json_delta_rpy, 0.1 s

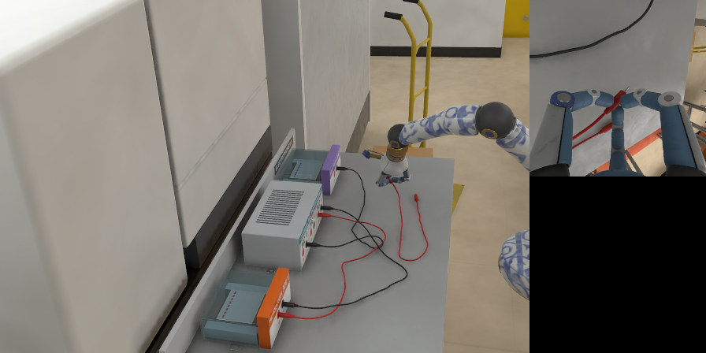R 580 -196 63, 17 -48 -86, -59 -75 30, 10, tips 0 -15 132, 11 6 131, -10 6 132. Base. Camera 363 1726 1109, 28 -84 -47, -96 -28 -7

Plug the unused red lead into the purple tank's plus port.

{"arm": {"position": {"x": 9.9, "y": -5.0, "z": 1.7}, "rotation": {"roll": -1.2, "pitch": 0.6, "yaw": 6.0}, "grip": 0.00, "thumb": {"thumb_x": 0.0, "thumb_y": 1.4, "thumb_z": -1.1}}}
